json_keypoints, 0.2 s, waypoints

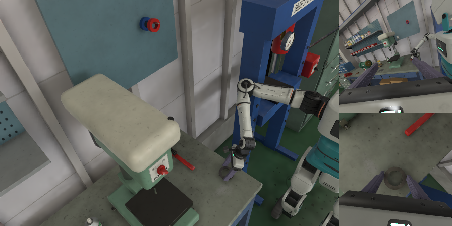R 433 -432 875, 22 -26 -94, -77 -63 0, 81. L 362 350 1336, 37 -93 -7, -91 -35 -23, 128. Camera 1128 3 2107, -46 -56 -69, -71 70 -10
{"right": {"points": [407.5, -400.1, 987.9, 472.7, -399.7, 875.1, 394.2, -463.8, 875.1]}, "left": {"points": [317.7, 461.0, 1344.4, 295.0, 324.1, 1319.2, 429.6, 375.7, 1352.7]}}

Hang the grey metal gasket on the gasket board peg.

{"right": {"points": [413.0, -402.4, 1022.9, 474.4, -405.3, 910.1, 403.6, -463.1, 910.1]}, "left": {"points": [317.3, 461.4, 1344.4, 294.6, 324.6, 1319.3, 429.2, 376.1, 1352.8]}}
